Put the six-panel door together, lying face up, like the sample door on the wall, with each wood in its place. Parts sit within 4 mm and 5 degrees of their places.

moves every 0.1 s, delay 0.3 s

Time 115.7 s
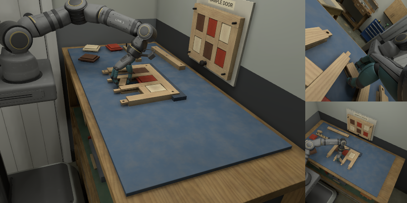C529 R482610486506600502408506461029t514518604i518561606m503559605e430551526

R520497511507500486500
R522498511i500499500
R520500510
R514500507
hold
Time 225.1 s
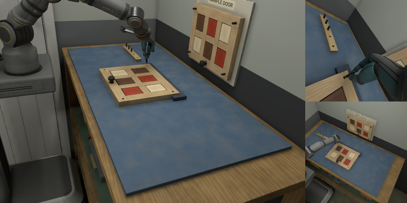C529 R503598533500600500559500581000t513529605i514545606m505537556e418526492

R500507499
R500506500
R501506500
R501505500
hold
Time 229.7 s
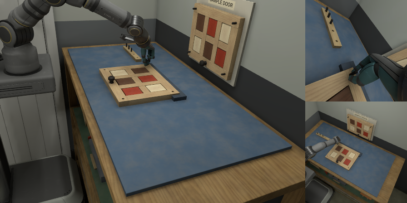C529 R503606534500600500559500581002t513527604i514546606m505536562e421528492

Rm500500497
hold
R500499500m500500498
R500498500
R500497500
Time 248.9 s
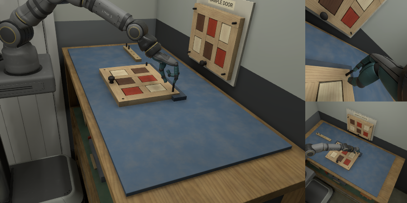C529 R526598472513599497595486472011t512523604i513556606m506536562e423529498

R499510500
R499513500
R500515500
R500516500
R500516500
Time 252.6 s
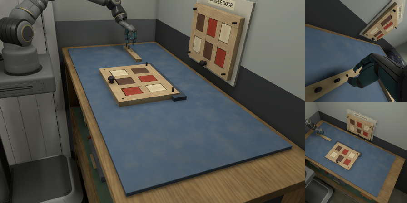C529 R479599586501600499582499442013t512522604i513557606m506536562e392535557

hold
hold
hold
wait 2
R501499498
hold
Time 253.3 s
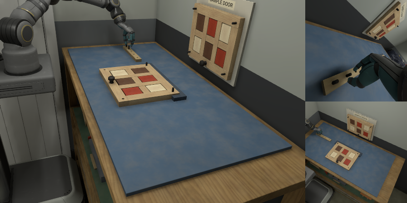C529 R476603593500600500581500441013t512522604i513557606m506536562e393540559

R501499498
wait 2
R501507500t500504500i500493499
R501513500
R501514500i500493500
Rt500503500i500495500
Rt500503500i500495500
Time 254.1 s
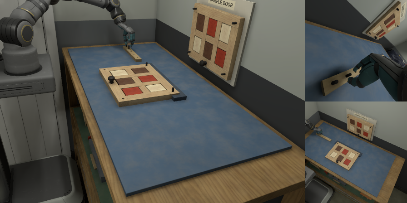C529 R476603593500600500581500441012t512522604i513556606m506536562e393539559

Rt500503500i501494500
Rt500504500i501495500
Rt500504500i501495499
Rt501500500i500497499
Rt501504499i501494498m500500499
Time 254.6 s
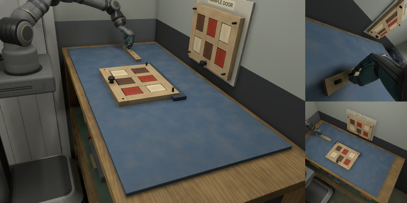C529 R476607593500600500581500441002t513527604i513547606m506536562e393541560

Rm500500498
Rt500506498i501494498m500500497
R500493500
R500482500m500500497
R499471492500503500500
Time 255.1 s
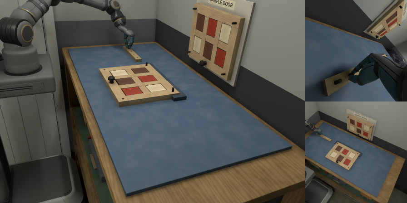C529 R476607593500600500581500441000t513528604i514544606m506536561e393541560

R496467478500508500500t501505499i501494498m500500498
R493471459500515500500m500501498
R489481441500521500500
R487491429500526500500
R485498423500528500500
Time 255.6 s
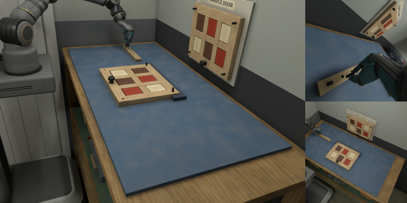C529 R475599590500600500578500437000t513528604i514544606m506537557e392538558

R485500421500529501500
R484501420500530501500
R484501420500530501500
R484501420499530500500
R485501420499530500500
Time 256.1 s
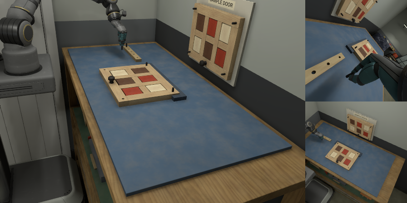C529 R469595562500600501552500414000t513528604i514544605m506538556e386527552

R485500421499530500500
R486500425500528501500e503492488
R487500433500525501500e504494491
R489503446500520501500e505497494
R492507463499514500500e506500498
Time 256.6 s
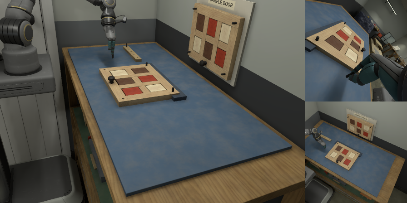C529 R462596531501600500513500401000t513528604i514544605m506538556e384520545

R496508478499508500500
R498506489499504500500
hold
hold
hold
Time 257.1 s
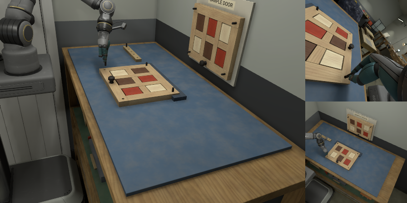C529 R458598514500600500490500401000t513528604i514544605m506538556e386518542

hold
hold
R501500500
hold
R501501501
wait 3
R500502499498500501500
R499505499496500501500
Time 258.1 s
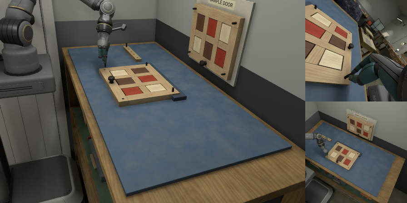C529 R457598513500600500489500401000t513528604i514544605m506538556e386519543

R499507499
R499507500
R500506500
R500506500
R500506499
R500505499
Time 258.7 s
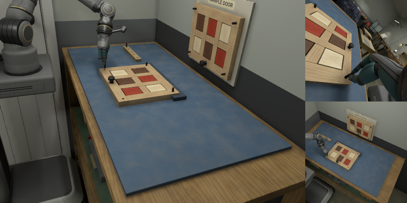C529 R457600513499600496489496401000t513528604i514544605m506538556e387520545

hold
hold
hold
R501502500t500503499i500498499
Rt500499500i500501500
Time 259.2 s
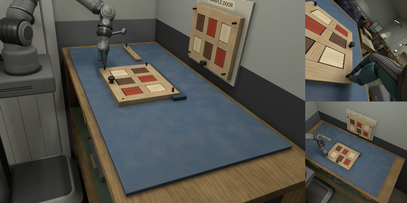C529 R457602513499600496489496401000t513528604i514544605m506538556e387521545

hold
R501499499t500498500i500501500
R501494499t500498500i500502500
R500488499t500497500i499503500
R500485499t500493500i499510500m500499502
R500486500499500500500t500495500i499510500m500499503
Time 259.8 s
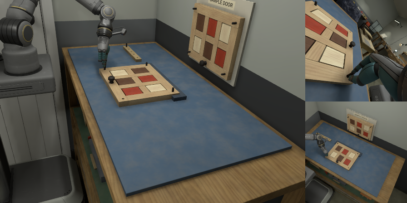C529 R457602513499600496489496401002t512527604i514545605m506538556e388521545

R501491505497500500500t500498500m500499503
R502495510494500500500m500499503
R502499513492500500500m500499503
R502501513492500500500m500500502
R501501509494500500500m500500502
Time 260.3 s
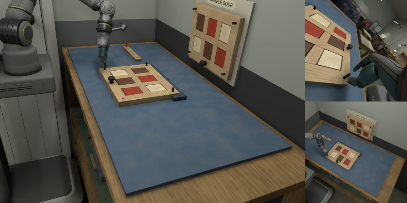C529 R457598513499600496489495401012t512521604i513555605m506536558e386520544

Rm499501501
hold
hold
R502500500m500500501
R504501499
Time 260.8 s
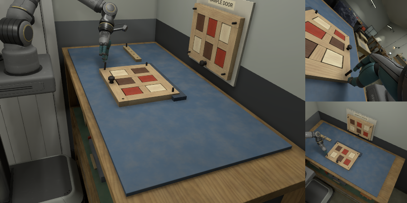C529 R457598518499599486489486402012t512522604i513557605m505536562e386524549

R504503499
R503504499
R500505500
R498505501
R498507501
R499508501i500499500
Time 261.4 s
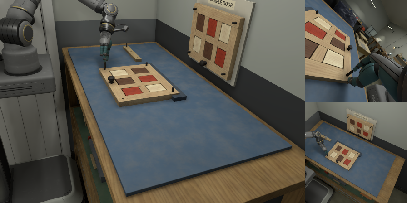C529 R458598517499599486489486402012t512522604i513557605m505536562e387525549

R500510500
R500510499
R500511499
R500510500
R501507500
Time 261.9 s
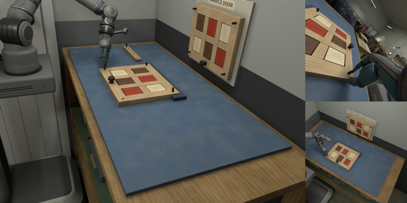C529 R458601518499599486489486402012t512522604i513557606m505536562e387525550

R501504500
Ri500498499
hold
Ri500496499
hold
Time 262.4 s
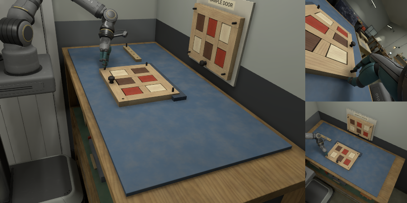C529 R458605518499599486489486402013t512522604i513558606m505536563e388527551

hold
hold
R500495499i501500500
R500489499i500501500
R501483499
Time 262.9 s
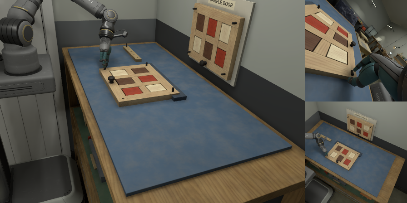C529 R458605518499599486489486402012t512522604i512556605m505536563e388527551

R501480499
R501479499
R500480499
R500481500
R500483500
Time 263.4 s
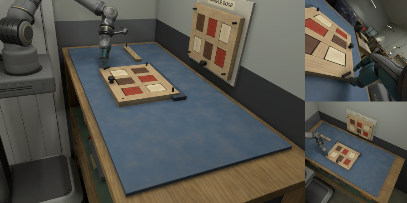C529 R458601518499599486489486402012t512522604i513556605m505536563e387525550

R501488499
hold
hold
hold
hold
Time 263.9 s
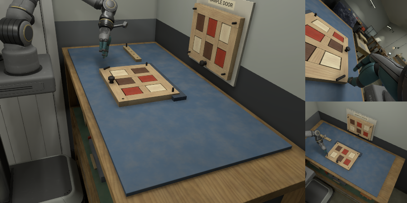C529 R458593518499599486489486402012t512522604i513556605m505536563e385522547

R500500495504500500500t501498500i500502500
R499500490509500500500
R499500486512500500500t500499500
R499500486511500500500
R500500490508500500500
hold
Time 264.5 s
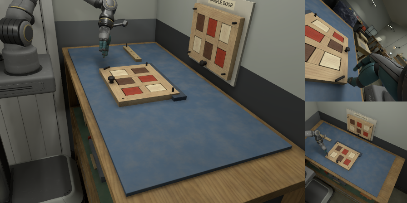C529 R458593517499599489489489401014t513521604i513557605m505536563e385521546

hold
hold
hold
R501500499500491500500
R501500499500482500500
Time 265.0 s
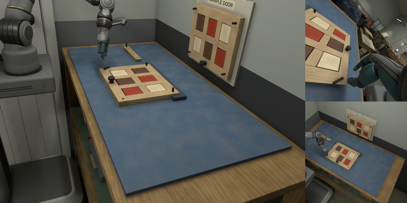C529 R457593514500600500489500401014t513521604i513558605m505536563e385517541

R500500499500470500500
R500499499500462499500
R500499500500457499500
R500500500500455500500
R500502501500454501500
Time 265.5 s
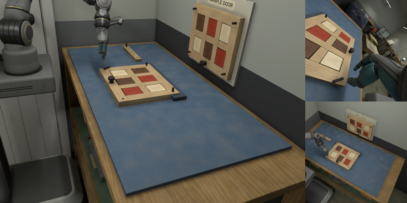C529 R457593513500600500510500400014t513521604i513558605m505536563e382515538

R500503501500454501500
R500502501500456500500
R501500500500460500500
R501499500500468499500
R501499499500476499500
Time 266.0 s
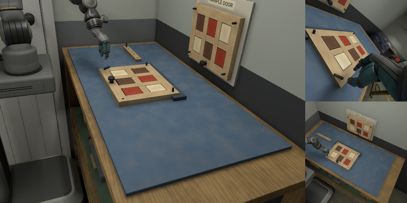C529 R457593513500600500561500421014t512521604i513558605m505536563e371508523

R501500499500486499500
R501500499500493500500
hold
R501500500
hold
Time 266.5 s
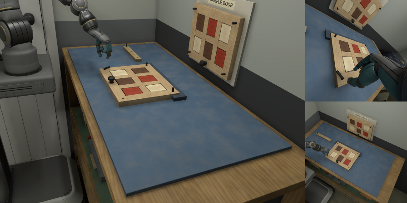C529 R457593514500600500589500455014t512521604i513558605m505536563e364508520

hold
Rt500499500i500502501
Rt500493501i499510502
Rt500482501i499520501
Rt500474500i500526499
Rt501475498i501522497
Rt500484497
hold
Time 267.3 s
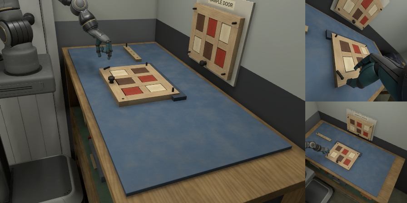C529 R457593514500600500590500456025t512514605i512567607m505536563e364508520

Rt500497499
hold
B500495500
B500483501
B500468502
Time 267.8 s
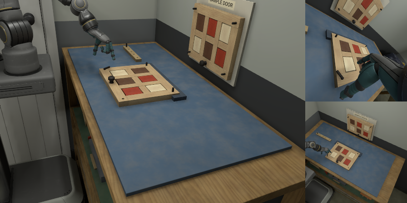C529 R457593514500600500590500456060t513490603i513589604m505536563e364508520

B500460503
B500463502
B500477501
hold
hold
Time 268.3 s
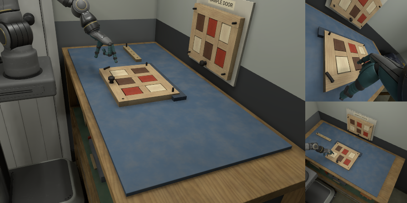C529 R462593504500600500590500456061t513489603i513589604m505536563e369508509

hold
hold
hold
hold
hold
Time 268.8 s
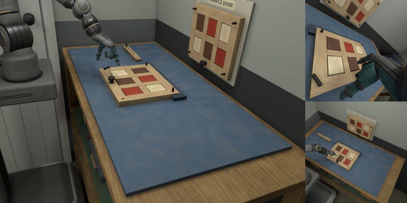C529 R464593499500600500590500456061t513489603i513589604m505536563e371508504

R498500509500503500500t500509500i500495501
R495500520500505500500t500513497i500490499
R491501535500509500500t500516490i500489496
R488505543500512500500t500513487i500488488
R489515541500511500500t500511490i500489488e506503515
R491524531500509500500t500511494i500490491
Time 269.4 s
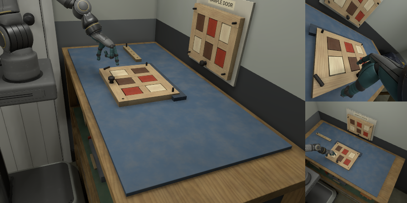C529 R463593501500600500589500454051t513497603i513584605m505536563e370508505

R495526518t501510498i501490497
R498522509t501511499i501490499
R500514503t501505500i500496500
Rt500500499i500499499m500500498
Rt499494500i500498500m500501500
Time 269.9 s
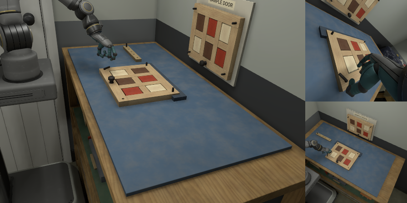C529 R460599515500600499582499443023t513516591i513565592m505536563e373509512

Rt500499500i501495500
Rt500502500m500500501
Rt501504500
Rt501504500
R500500500t500501500i500499500
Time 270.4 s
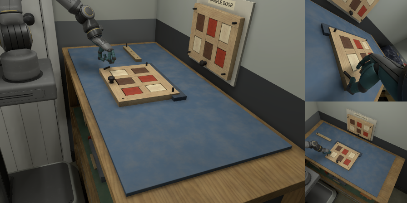C529 R459602516500600500582500443018t513517590i514559591m505537562e374510514

R500503500
R500509500i500499500
R500515500t500502499i500497499m500500498
R501518500t500501500i500499500m500500499
R501515500t500503499i500498499m500500499
Rt500501501i499502501m500500501
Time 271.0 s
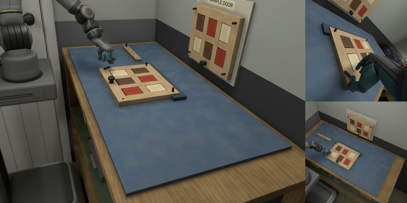C529 R459603516500600500582500443012t514522590i515555591m505536563e375510514

R500504499
Ri500502501
hold
hold
hold
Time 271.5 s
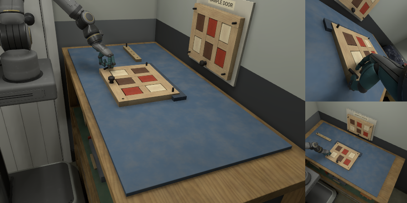C529 R459608516500600500582500443009t514524590i515555591m505536562e376512518

R501502500
R501505500
R501506499
R501507499
hold
R500499500
hold
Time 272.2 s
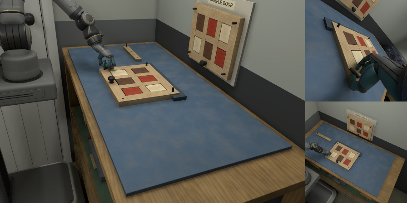C529 R459609516500600500582500443010t514524591i515556592m505536562e377512519

Ri499500501
hold
hold
hold
Rt501505500i501495500
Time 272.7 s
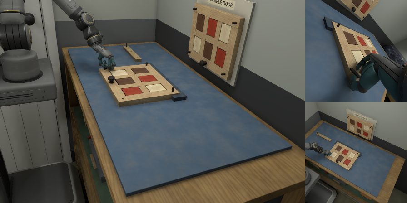C529 R459610516500600500582500443010t514524591i515556592m505536562e377512519

hold
Ri501495500
Ri500495500
Ri501495500
Rt500501500i501495500
Rt500503500i501495500
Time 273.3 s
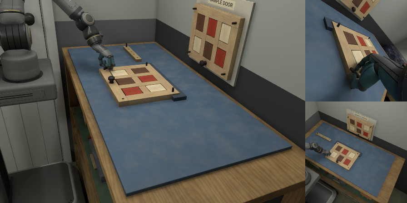C529 R459610516500600500582500443004t515528591i515551592m505536562e377512519

Rt500499500i500499500
Rt500502498i500498498m500500499
R501501499t500503497i500497497m500500497
hold
Rt500504499i500496499m500500497
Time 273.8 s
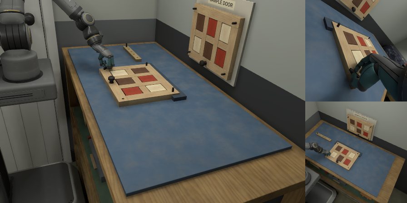C529 R459610516500600500582500443000t515529591i516546592m505536562e377512519

Rm500500497
R501501500
Rm500500497
Rt501504498
hold
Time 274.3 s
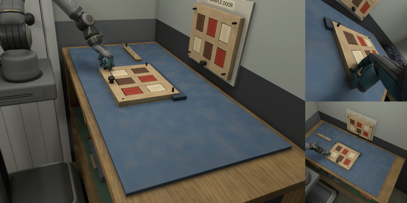C529 R459610516500600500582500443000t515529590i516545592m505537558e377512519

Rm500501498
R500500500
hold
R500501500
hold
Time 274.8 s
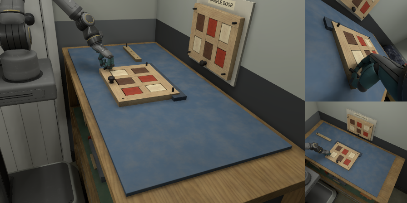C529 R459610516500600500582500443000t515530590i516545592m505537555e377512520

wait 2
R501499500
R501498500500500501500
R501496500
R501494499
R501491499
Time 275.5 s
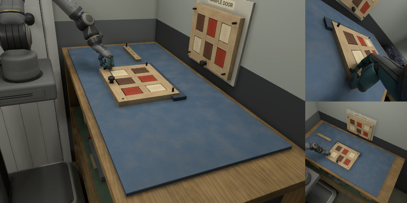C529 R459610516500600500582500443000t515530590i516545592m505538554e377512519

R501489500
R501486500
R500484500
R500488500
R500493499
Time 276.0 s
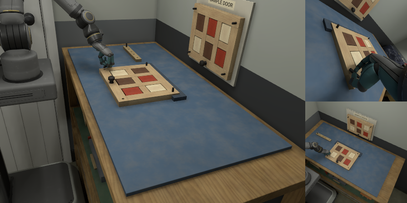C529 R459607516500600500582500443000t515530590i516545592m505538554e376511517

hold
hold
hold
R501493500
R501487500
